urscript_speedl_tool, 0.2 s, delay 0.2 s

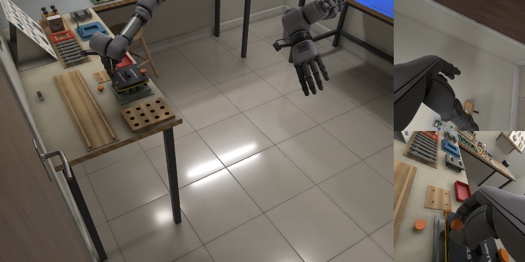R -395 877 1319, -1 100 0, -2 0 100, 21, tips 16 28 124, 22 64 126, 5 64 125, -12 43 56, -28 40 51. L 333 659 887, 39 78 -49, 32 39 87, 96, tips 15 12 123, 26 -105 124, 5 -106 125, -16 -106 122, -40 -102 103. Base. Camera 1778, -1 69 73, 100 2 0

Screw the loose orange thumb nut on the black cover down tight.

speedl(in_tool([-0.004, -0.001, -0.001, 0.01, -0.02, -2.07]), a=5) # right
rq_move(186) # right
set_thumb([0.000, -0.005, 0.000]) # right
set_index([0.000, 0.005, 0.001]) # right
set_middle([0.000, 0.012, 0.000]) # right
set_ring([0.000, 0.000, 0.000]) # right
set_little([0.000, 0.000, 0.000]) # right
speedl(in_tool([0.000, 0.000, 0.000, 0.00, 0.00, 0.00]), a=5) # left
rq_move(0) # left
set_thumb([0.000, 0.000, 0.000]) # left
set_index([0.000, 0.000, 0.000]) # left
set_middle([0.000, 0.000, 0.000]) # left
set_ring([0.000, 0.000, 0.000]) # left
set_little([0.000, 0.000, 0.000]) # left
set_base([0.000, 0.000, 0.00])
